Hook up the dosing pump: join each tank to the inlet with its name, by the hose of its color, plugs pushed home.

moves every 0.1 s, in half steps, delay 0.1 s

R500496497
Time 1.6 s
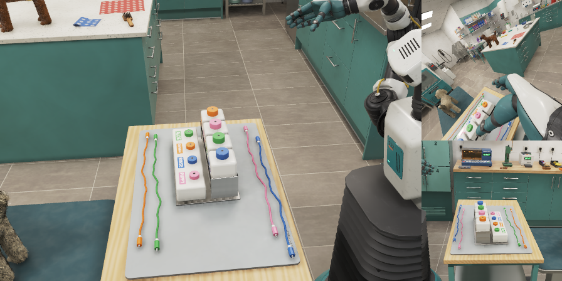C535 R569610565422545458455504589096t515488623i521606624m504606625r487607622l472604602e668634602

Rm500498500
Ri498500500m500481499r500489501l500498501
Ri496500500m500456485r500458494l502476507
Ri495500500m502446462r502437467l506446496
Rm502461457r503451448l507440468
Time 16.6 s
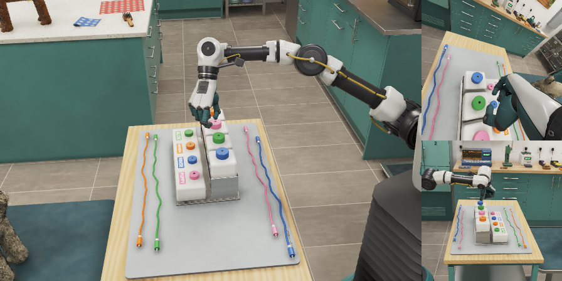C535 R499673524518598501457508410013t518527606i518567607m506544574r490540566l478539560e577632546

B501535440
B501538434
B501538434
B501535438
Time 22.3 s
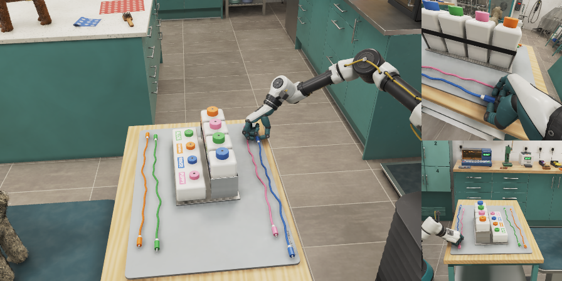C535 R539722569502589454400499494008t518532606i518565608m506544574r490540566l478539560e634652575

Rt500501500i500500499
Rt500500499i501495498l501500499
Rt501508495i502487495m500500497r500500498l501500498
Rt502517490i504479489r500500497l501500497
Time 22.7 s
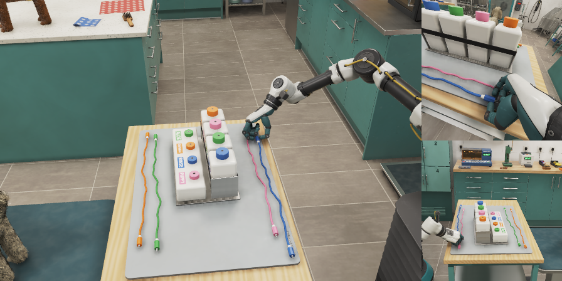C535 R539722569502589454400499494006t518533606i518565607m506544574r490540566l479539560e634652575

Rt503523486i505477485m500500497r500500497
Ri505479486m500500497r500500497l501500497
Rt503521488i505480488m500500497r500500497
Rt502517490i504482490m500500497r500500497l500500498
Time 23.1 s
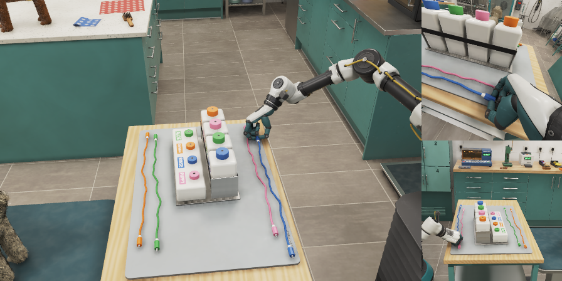C535 R539723569502589454400500494000t518536605i518560606m506544570r490540562l479539556e634652575

Rt501513492i503485492m500500497r500500497l500500498
Rt501514492m500500497l500500498
Rt502517490i504482490m500500497r500501497l500501498
Rt502520488i504480488m500500497l500501498
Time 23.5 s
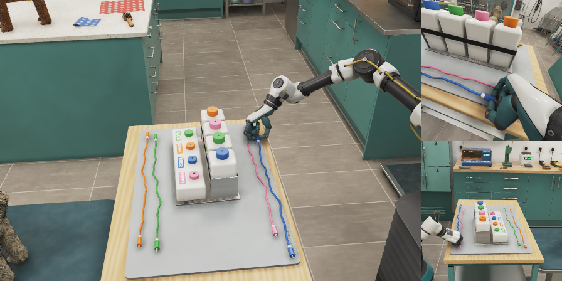C535 R539722569502589454400500494001t518536605i518559607m506544566r491540559l479539553e634652575

Rt503522486i505478486m500501498
Rt504524483i506476483m500501498r499501499l500501499
hold
Rt503525483r499501499l500501499
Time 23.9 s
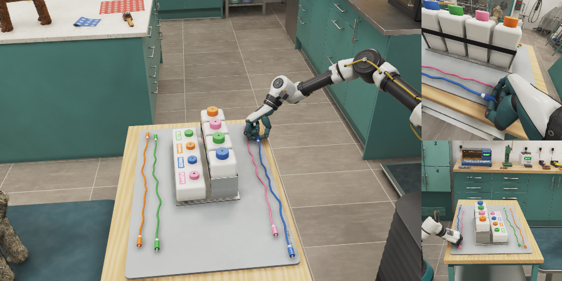C535 R539722569502589454400500494001t518536605i518559607m506545563r490541557l479541552e634652575

Rr500502499l500501499
Rt503522485i505478485m500500501r500501500l500501500
Rt501511495i502489493m500499505r500499504l500500503
Rt500497501i500502499m500498508r500498508l501498507
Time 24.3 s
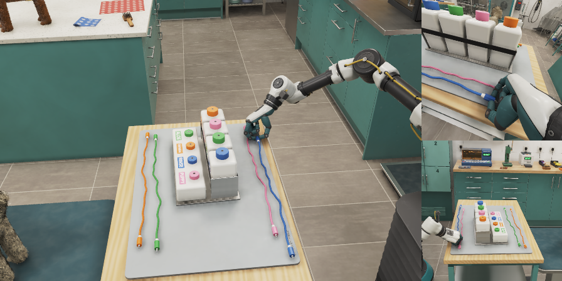C535 R539722569502589454400500494001t518536606i518559608m506545563r490542556l478542551e634652575

Rt499491501i499508500m500500506l501498505
Rt499490501i499508501m500500504l500499502
Ri499507501m500501504r500500502l500500502
Ri499504500m500500504r500500502
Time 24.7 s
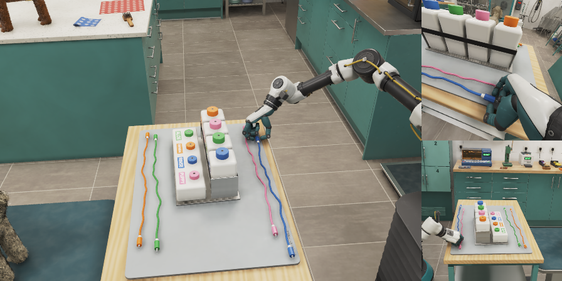C535 R539723569503589454400500494012t517528606i517566607m506543571r490541564l478540557e634652575

hold
Rt500501500r500500501l500500501
R503494497i500501501
R503478497
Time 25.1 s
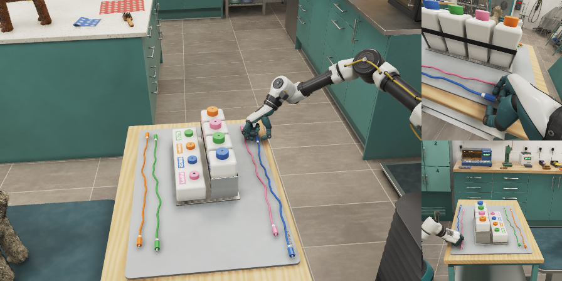C535 R539723569503589454400500494015t517526607i517569607m506544574r490541566l478540559e634652575

R503452497i500500501l501499501
R502420496501498499500i500498500
R497398494504494499500
R488386492507488499500i500498499
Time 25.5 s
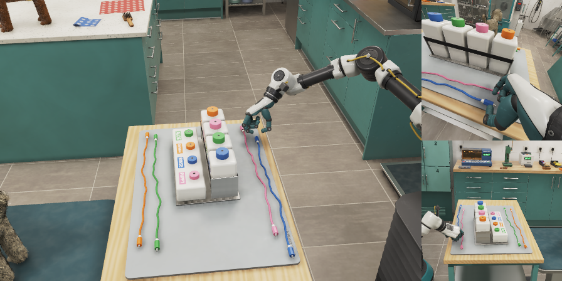C535 R539712569503589455400500493014t517527607i517568608m506544574r490540566l479539560e636650575

R478386490509482498500
R468386489511476498500
R462392485513472499500
R461400484515470502500
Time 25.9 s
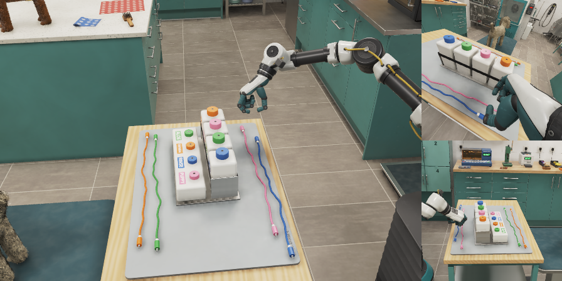C535 R534689568510592462402502479013t517527607i517567607m506544574r490540566l479539560e629639568

R465416483514472503500
R475436485513478505500
R485454487510484505500
R495472491506492503500
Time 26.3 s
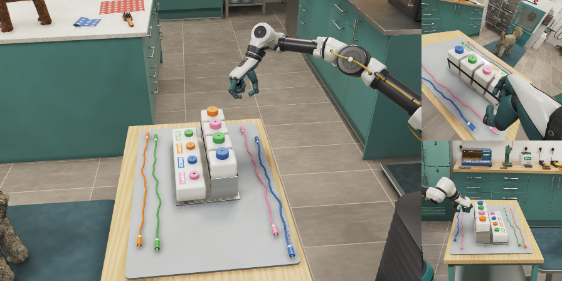C535 R526674565513596474407503462013t517527607i517567607m506544574r490540566l479539560e614639557

hold
R504496496
R504498496500500500500
hold
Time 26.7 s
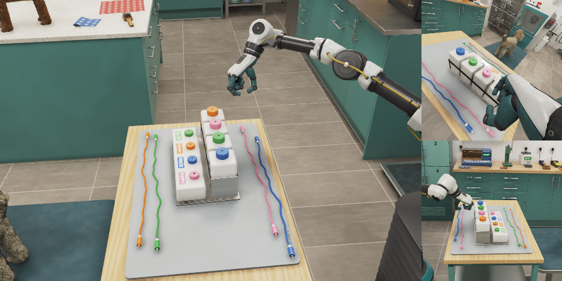C535 R525672565513596476408503460013t517527607i517567607m506544574r490540566l479539560e610641554

hold
B500499501
B499494508
B498485521
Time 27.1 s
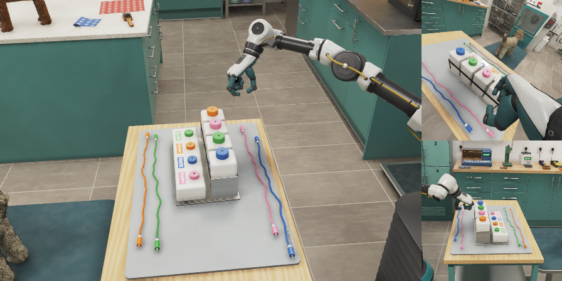C535 R525671564513596476409503460013t517527607i517567607m506544574r490540566l479539560e609642554

B496474536
B495465548
B495459557
B495457561
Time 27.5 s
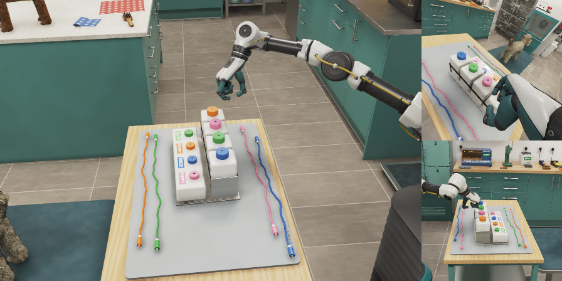C535 R514672557516596477414502449013t517527607i517567607m506544574r490540566l479539560e601642556

B495457560
B495460555
B496466548
B497474537
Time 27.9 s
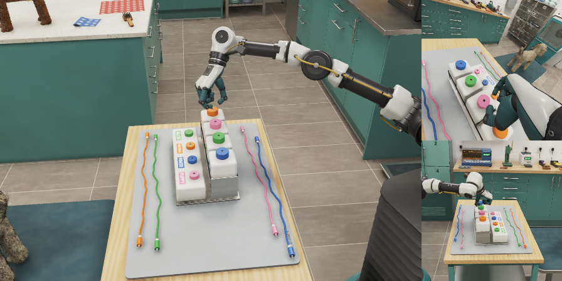C535 R499672544520596481424503435013t517527607i517567607m506544574r490540566l479539560e585642558

B498485521
hold
R512494495
hold
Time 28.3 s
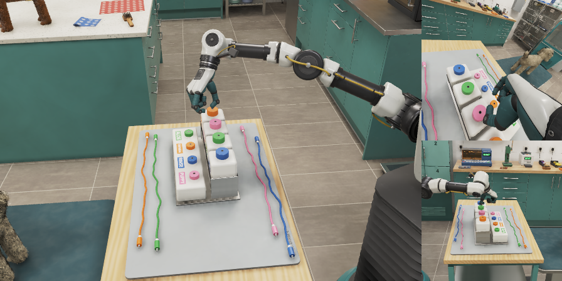C535 R495672540521596482428503431013t517527607i517567607m506544574r490540566l479539560e578641558

hold
hold
hold
hold
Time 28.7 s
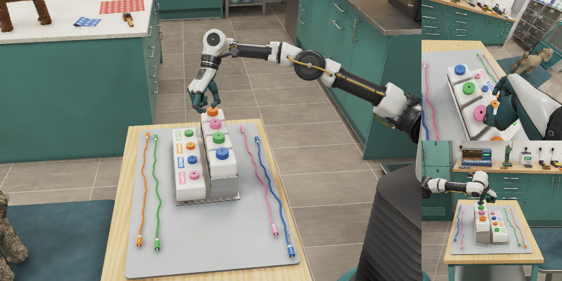C535 R496672540521596482428503431013t517527607i517567607m506544574r490540566l479539560e579642558

hold
R514498501503490503500
R521502505505480506500
R529504508507472507500
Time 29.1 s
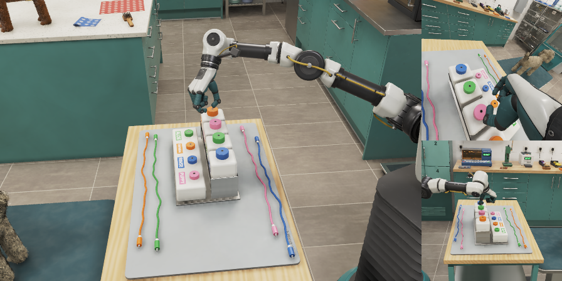C535 R496672540520597484431503428013t517527607i517567607m506544574r490540566l479539560e578642558

R534504510508466509500
R536504510509462510500
R536504510508462509500
R536506513508462509500
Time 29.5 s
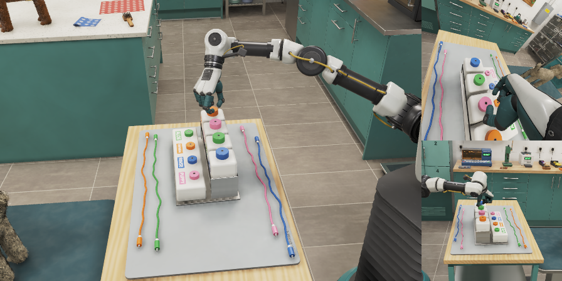C535 R502673543517598494450503413013t517527607i517567607m506544574r490540566l479539560e580639560

R536508513508460509500
R535506512507462507500
R536504510507462507500
R535504512507460507500
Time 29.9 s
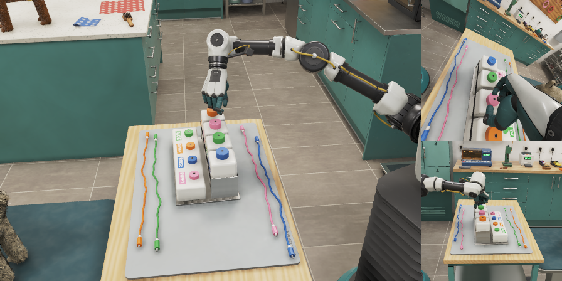C535 R508675547511599503476506403013t517527607i517567607m506544574r490540566l479539560e583637563

R535506512507460505500
R533508513507460505500
R532506511507462505500
R534506510506462503500
